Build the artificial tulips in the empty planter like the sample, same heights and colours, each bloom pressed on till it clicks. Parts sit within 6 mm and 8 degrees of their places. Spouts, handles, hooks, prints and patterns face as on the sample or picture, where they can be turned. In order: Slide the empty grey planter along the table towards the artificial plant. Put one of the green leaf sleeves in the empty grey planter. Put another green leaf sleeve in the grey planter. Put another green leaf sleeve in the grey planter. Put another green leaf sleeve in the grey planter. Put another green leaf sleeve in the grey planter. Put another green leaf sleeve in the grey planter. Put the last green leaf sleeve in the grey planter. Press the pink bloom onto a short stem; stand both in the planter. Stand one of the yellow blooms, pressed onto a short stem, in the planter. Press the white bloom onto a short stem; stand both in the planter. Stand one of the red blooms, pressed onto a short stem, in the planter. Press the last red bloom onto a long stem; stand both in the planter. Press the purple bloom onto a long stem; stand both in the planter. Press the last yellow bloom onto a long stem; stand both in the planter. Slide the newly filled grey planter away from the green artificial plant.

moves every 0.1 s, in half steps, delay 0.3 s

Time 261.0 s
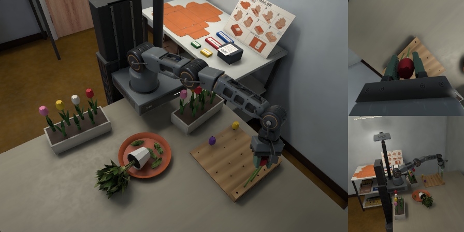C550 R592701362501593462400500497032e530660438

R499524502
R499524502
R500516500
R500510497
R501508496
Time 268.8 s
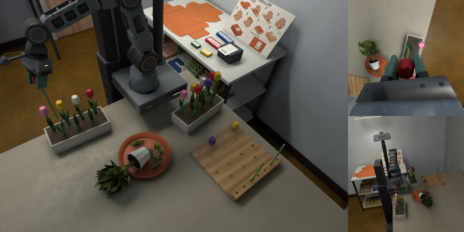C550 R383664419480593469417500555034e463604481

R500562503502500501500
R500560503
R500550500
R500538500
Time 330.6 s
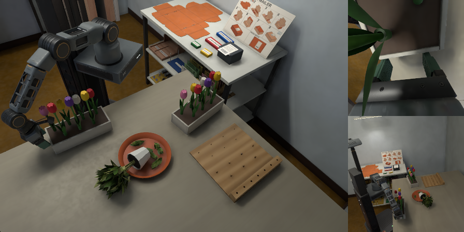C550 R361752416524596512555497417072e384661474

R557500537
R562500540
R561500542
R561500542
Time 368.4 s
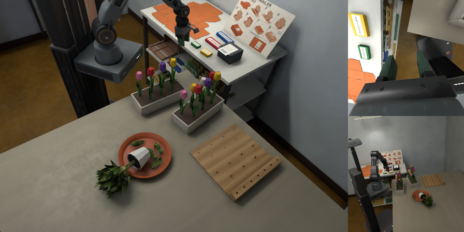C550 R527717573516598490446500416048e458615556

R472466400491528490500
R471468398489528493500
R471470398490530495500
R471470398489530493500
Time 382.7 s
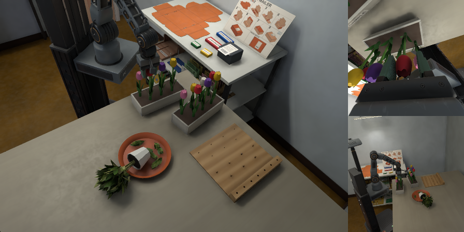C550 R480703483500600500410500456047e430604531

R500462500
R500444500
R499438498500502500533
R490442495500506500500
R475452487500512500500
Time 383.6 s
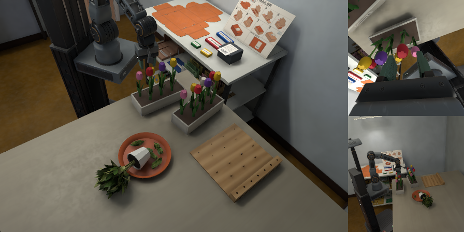C550 R478687482500600500408500460052e423603537

R415550453501528502500
R415554455501528502500
R415558455500528500500
R417562454498530501500
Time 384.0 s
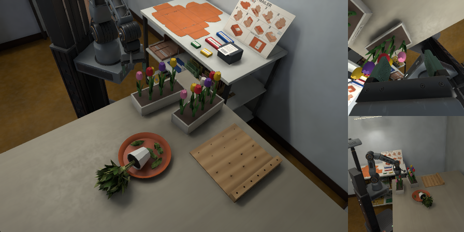C550 R462691473501600500403501477080e422603537

R421564455499528502500
R424568456499528502500
R425572458498528501500
R428576461498528501500
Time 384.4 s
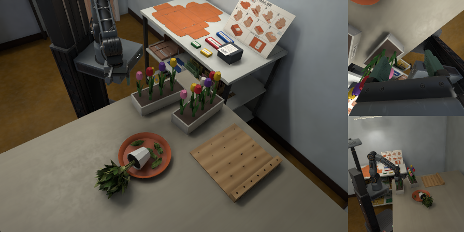C550 R447701465501600501400501495080e423604529

R437578465501528502500
R449578470501526502500
R465568481498520501500
R483552491498514501500
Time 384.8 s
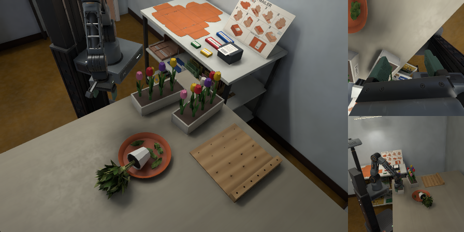C550 R429717455501600500402501518080e422607515

R495530497
hold
hold
hold
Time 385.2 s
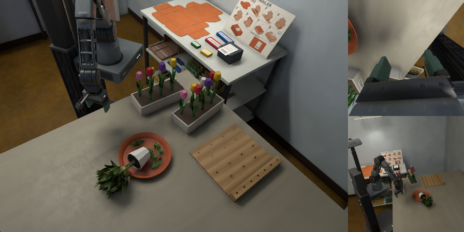C550 R421731451500600500406500533080e420613502

R500500500500502500500
hold
R500500500500500500500
hold
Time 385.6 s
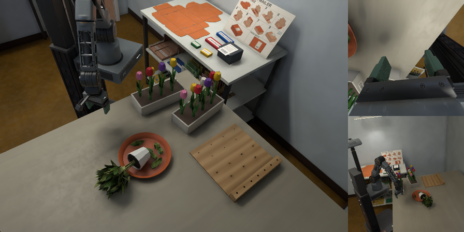C550 R421732451500600500406500534080e420614501

hold
hold
hold
hold
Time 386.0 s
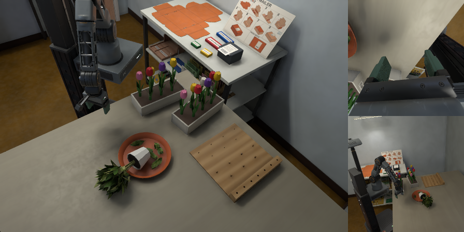C550 R421732451500600500406500534080e420614500

hold
hold
hold
hold
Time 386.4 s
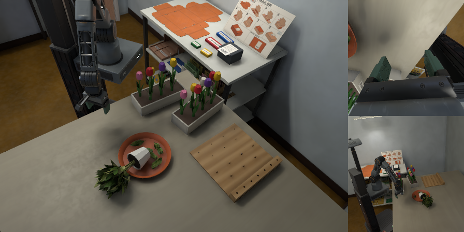C550 R421732451500600500406500534080e420614500

done
